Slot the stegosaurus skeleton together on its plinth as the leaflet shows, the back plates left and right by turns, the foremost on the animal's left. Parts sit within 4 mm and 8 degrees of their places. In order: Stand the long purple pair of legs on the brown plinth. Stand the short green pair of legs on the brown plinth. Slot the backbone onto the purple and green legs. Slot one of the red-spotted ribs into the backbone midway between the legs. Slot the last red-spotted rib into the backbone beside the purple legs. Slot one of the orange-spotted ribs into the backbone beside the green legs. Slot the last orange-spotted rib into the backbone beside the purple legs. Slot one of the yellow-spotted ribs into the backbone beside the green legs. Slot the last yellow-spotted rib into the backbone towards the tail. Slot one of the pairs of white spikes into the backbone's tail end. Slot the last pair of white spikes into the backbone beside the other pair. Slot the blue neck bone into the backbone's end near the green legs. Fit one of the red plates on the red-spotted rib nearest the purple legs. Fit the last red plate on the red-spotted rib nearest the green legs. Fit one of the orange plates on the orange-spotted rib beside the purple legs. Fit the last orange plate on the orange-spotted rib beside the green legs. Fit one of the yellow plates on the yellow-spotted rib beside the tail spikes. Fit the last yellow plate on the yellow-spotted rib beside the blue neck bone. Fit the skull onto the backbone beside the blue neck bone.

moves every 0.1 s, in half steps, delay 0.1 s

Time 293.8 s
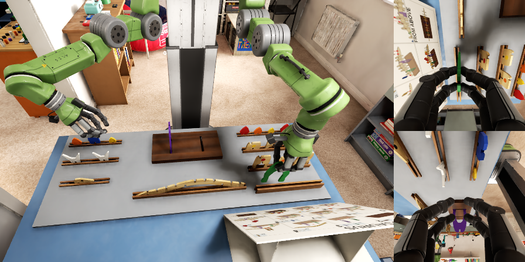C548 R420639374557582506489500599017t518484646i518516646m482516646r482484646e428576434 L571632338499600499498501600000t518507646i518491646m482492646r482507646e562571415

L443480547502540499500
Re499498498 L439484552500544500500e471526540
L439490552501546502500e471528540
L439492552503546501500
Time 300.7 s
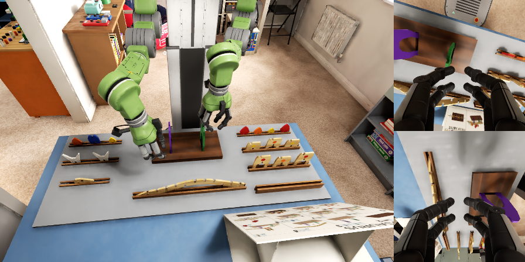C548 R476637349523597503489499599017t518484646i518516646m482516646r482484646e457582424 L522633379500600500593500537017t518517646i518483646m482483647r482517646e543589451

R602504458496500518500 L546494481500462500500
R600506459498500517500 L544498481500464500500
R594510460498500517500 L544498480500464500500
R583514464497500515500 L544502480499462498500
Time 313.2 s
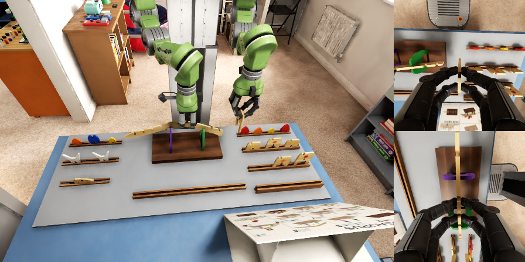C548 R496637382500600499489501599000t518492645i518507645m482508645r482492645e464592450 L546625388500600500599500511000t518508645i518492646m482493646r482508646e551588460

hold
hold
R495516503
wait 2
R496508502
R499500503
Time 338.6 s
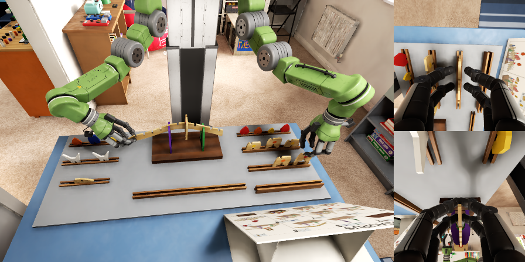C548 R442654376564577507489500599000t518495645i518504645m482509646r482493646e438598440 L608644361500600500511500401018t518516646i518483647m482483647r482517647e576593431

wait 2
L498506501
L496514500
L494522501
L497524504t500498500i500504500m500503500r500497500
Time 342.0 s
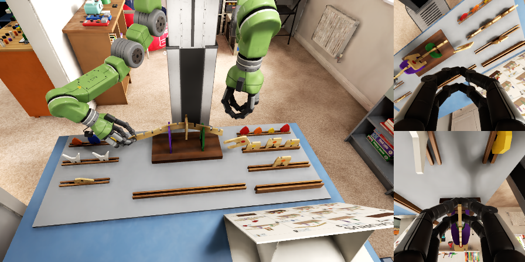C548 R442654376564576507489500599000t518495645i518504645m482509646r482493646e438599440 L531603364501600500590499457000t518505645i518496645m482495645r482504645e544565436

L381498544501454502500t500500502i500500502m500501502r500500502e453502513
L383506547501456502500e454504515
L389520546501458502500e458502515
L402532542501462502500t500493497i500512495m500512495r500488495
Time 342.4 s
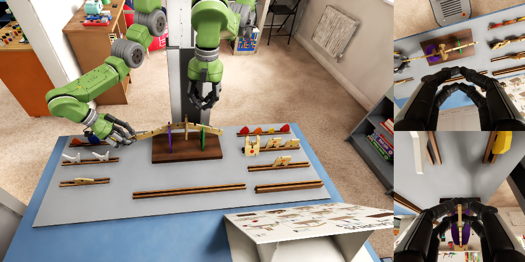C548 R442654376564576507489500599000t518495645i518504645m482508646r482493646e438599440 L506602372501600500599499488000t518507647i518494647m482493647r482506647e534565440

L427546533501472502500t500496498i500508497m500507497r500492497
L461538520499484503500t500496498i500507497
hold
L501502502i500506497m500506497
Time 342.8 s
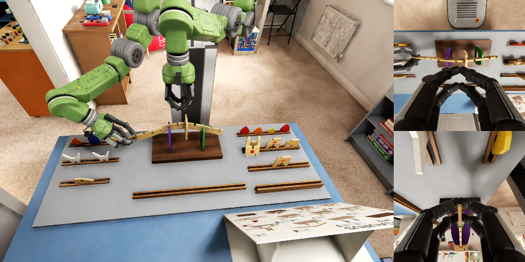C548 R442655376564576507489500599000t518495645i518504645m482509646r482493646e438599440 L490610379500600500600500508000t518507647i518495647m482494647r482506647e529568443

Lt500496498r500494497
hold
Lt500497498m500505497
L504500503500498500500t500498499i500503498m500503498r500496498
L506504503t500505499i500496499m500496499r500504499
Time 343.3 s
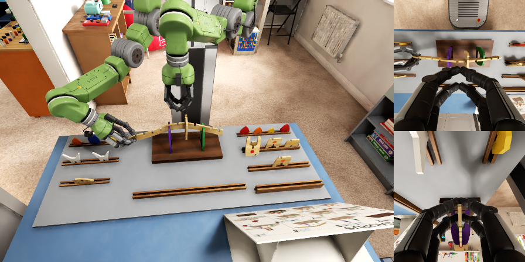C548 R442654376564576507489500599000t518495645i518504645m482509646r482493646e438599440 L490611379500600500600500509000t518507646i518495647m482494647r482506647e529568443

L515508503497492499500t500512500i500487500m500488500r500513500
L525510505496486500500t500513500i500485500m500486500r500515500
Re499498498 L537512506496478500500i500488501e519526515
L548514506494472501500m500494500r500506500
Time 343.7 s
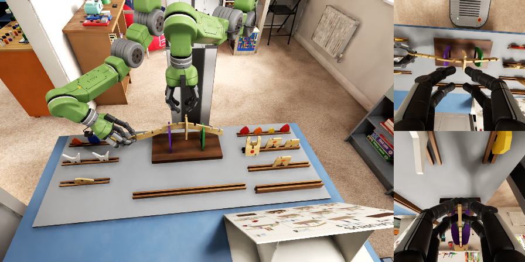C548 R442654376564576507489500599000t518495645i518504645m482509646r482493646e438599440 L493612379500600498599501516020t518519646i518483646m482483646r482517647e530570444

L555518505493466499500t500501500m500498500
L559520505491464500500
L560522507492464502500t500499500i500501500m500501500r500499500
L560524507492464502500
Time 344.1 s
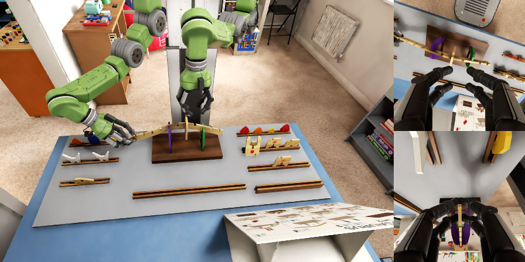C548 R442654376564576507489500599000t518495645i518504645m482508646r482493646e438599439 L506617380500600492591503542025t518521646i518480647m482479646r482521647e538577451

L559524505492464502500
L560526507492464502500
L558526508492464502500
L560528507493464504500i500499500
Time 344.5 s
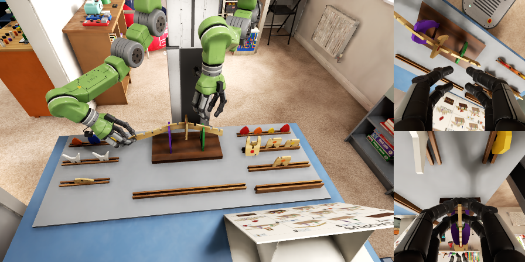C548 R442654376564576507489500599000t518495645i518504645m482509646r482493646e438599439 L516622380501599487579507561023t518520646i518481647m482480646r482520647e542581457

L559528505491464505500
L559530505491464505500
L558530508491464505500
L560528507491464505500
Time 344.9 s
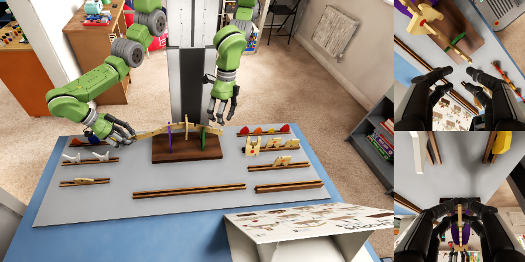C548 R442654376564576507489500599000t518495645i518504645m482509646r482493646e438599439 L528628381501598482560514579024t518520646i518480647m482480646r482520647e547586463

L559528505491466505500
L559528505492466506500
L557528506490466507500
L558528508490464507500
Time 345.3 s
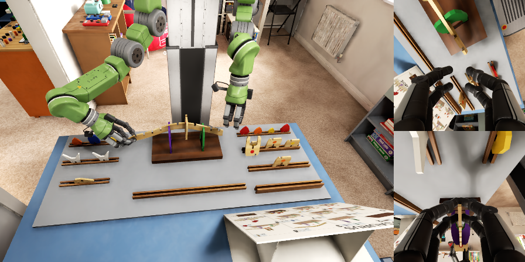C548 R442654376564576507489500599000t518495645i518504645m482509646r482493646e438599439 L540634382502597477538521590024t518520646i518480647m482480646r482520647e551590470

L560526507490464507500
L559524505490466507500
L557524506491466509500
L555524505491468509500
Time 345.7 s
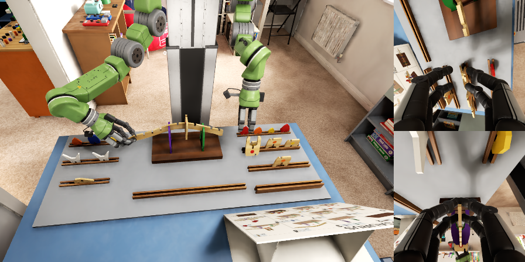C548 R442654376564576507489500599000t518495645i518504645m482509646r482493646e438599439 L552639383503596471513529595024t518520646i518480647m482480646r482520647e552593476

L547522505493472508500
L537520506494478505500
L525516505495484503500
L515514503496492502500
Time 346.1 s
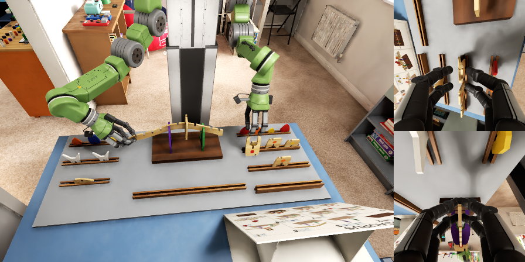C548 R442654376564576507489500599000t518495645i518504645m482509646r482493646e438599439 L561644383504594467494533594024t518520646i518480647m482480646r482520647e553595480

L507510501
hold
L501500502
Le500546496
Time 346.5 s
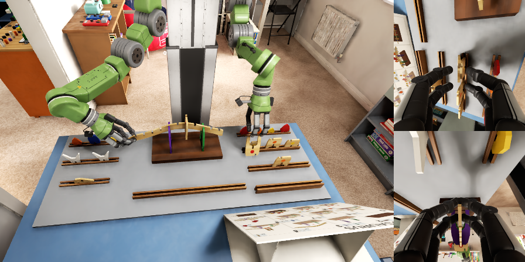C548 R442654376564576507489500599000t518495645i518504645m482509646r482493646e438599439 L563646383504594466491534594024t518520646i518480647m482480646r482520647e553596481

hold
hold
Le500538496
Le500538496
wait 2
L502510499498500501500
L500520496496502500500
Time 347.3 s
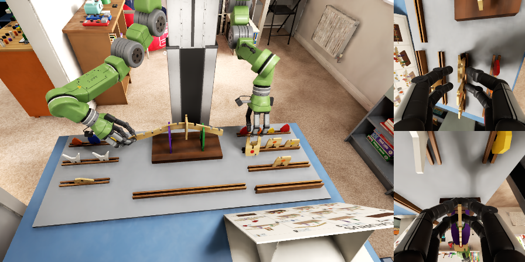C548 R442654376564576507489500599000t518495645i518504645m482509646r482493646e438599439 L563646383504594466491534594024t518520646i518480647m482480646r482520647e553597481

L501530493496502500500
L502530490t500498500i500503500m500502500r500497500
L503526492t500496500i500505500m500505500r500495500
L502516495t500496500i500505500r500495500
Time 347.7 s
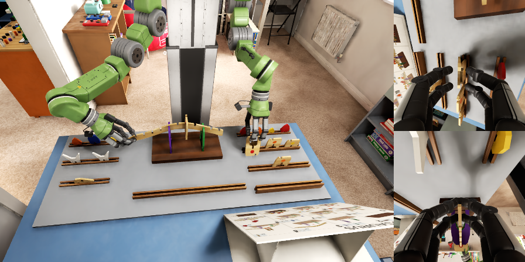C548 R442654376564577507489500599000t518495645i518504645m482509646r482493646e438599439 L563651381503593464492536593023t518519646i518480647m482480646r482519647e553600480

Lt500496500i500506500m500505500r500495500
Lt500496500i500506500m500505500r500495500
Lt500496500i500506500m500505500r500495500
Lt500496500i500506500m500505500r500495500
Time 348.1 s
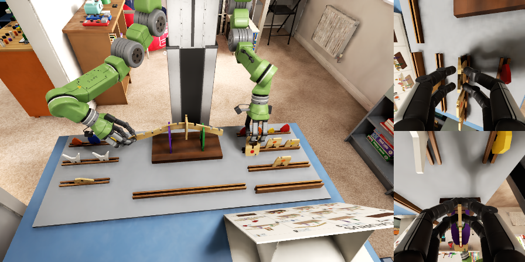C548 R442654376564576507489500599000t518495645i518504645m482508646r482493646e438599439 L563654380503593464492536593010t518514646i518488647m482487646r482513647e553600480

L501500502t500496500i500506500m500505500r500495500
L501498502t500496500i500506499m500505500r500495500
L500492504t500499500i500503499m500502499r500498499
L501484506t500490495i500517491m500516492r500484492
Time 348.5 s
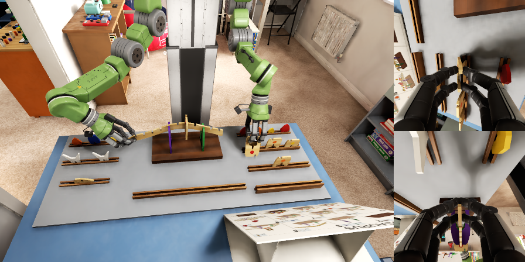C548 R442654376564576507489500599000t518495645i518504645m482508646r482493646e438599439 L563653380503593464492536593003t518511647i518491648m482490647r482510647e553600480

L500468509t500480489i500530481m500529482r500470481
L500456509t500474484i500538473m500537475r500463474
L500442509507500501500
L498436510514498502500i500536475m500535476e504484469
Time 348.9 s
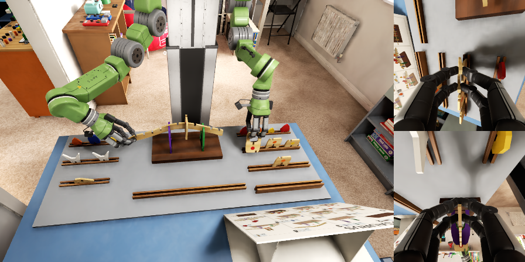C548 R442654376564576507489500599000t518495645i518504645m482508646r482493646e438599439 L563648382503593464492536593000t518509646i518493646m482492646r482508646e553598481

L495430503522498502500e505484444
L488430495527498504500e505478423
L488432490531498504500e503466411
L488438490531498504500
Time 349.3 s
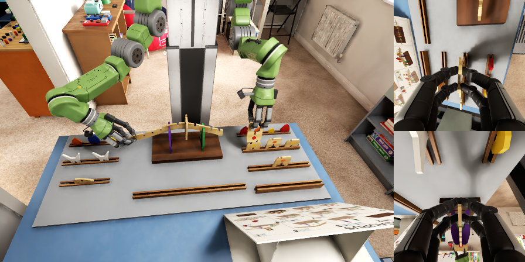C548 R442654376564577507489500599000t518495645i518504645m482509646r482493646e438599439 L561634383502597477490523597000t518508645i518493646m482492646r482508646e554595471

L490446494530498502500e502452425
L492458497526498502500
L496476497516500501500
hold
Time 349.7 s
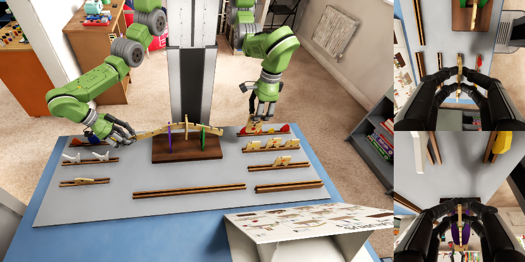C548 R442654376564577507489500599000t518495645i518504645m482509646r482493646e438598439 L559624381500600497489503599000t518508645i518493646m482492646r482507646e554585456

hold
L502498504
hold
hold
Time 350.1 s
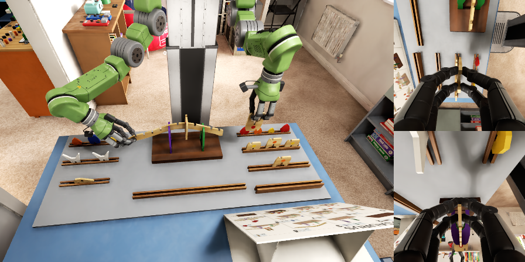C548 R442654376564576507489500599000t518495645i518504645m482508646r482493646e438598439 L559623381500600500489500599000t518508645i518493646m482492646r482507646e554583455

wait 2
Rt500518490i500474484m500470482r500529482 L500498500499500503500
Rt500506497i500490495m500489495r500511495 L497500499498500505500e503506496
Rt500499500i500501500m500501500r500499500 L495500496498500510500e506508495
Rt500499500m500501500 L492500493498500517500
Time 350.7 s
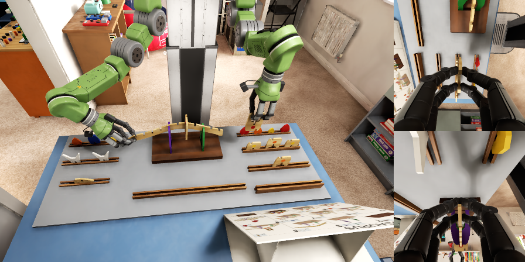C548 R442654376564576507489500599000t518495645i518505645m482509647r482493647e438598439 L558623381498600500489500599000t518508645i518493646m482492646r482507646e555583455

R501498502t500499500i500501500m500501500r500499500 L489500488497500524500
R499496503t500498500i500501500m500501500r500499500 L485502485497500529500e513504486
R496492502t500495500i500505500m500505500r500493500 L482502482496500531500e516506483
R492488502t500493500i500508500m500507499r500491499 L480502483497500533500e517504485
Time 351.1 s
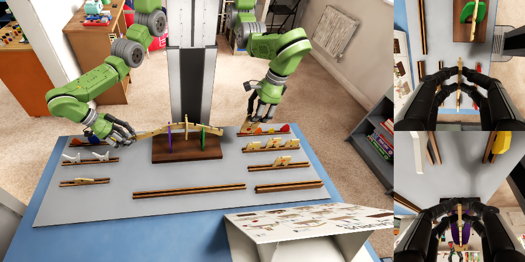C548 R442654376564576507489500599000t518492646i518507645m482511647r482490647e438599439 L555623378483599498489500599000t518508645i518493646m482492646r482507646e557584453

R487480500t500493501i500508501m500505500r500493500 L481502481496500536500e517506485
R484474499i500506501r500497500 L481502481496500536500
R493468499 L479504482496500536500
R506464499501500502500t500499500 L481502481495500534500
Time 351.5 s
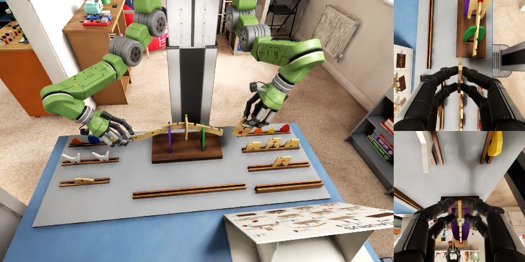C548 R439651375564577507489500599014t518485646i518515646m482517647r482483647e436596439 L550624374460591496489500599000t518508645i518493646m482492646r482507646e560585449

R528456497500500504500t500499500 L482504482493500535500
R546448492499500507500t500498500i500502500m500501500r500498500 L482504482494500537500
R570442488498500510500t500498500 L482504482496498536500
R586440483497500511500i500502500 L481502481496498536500
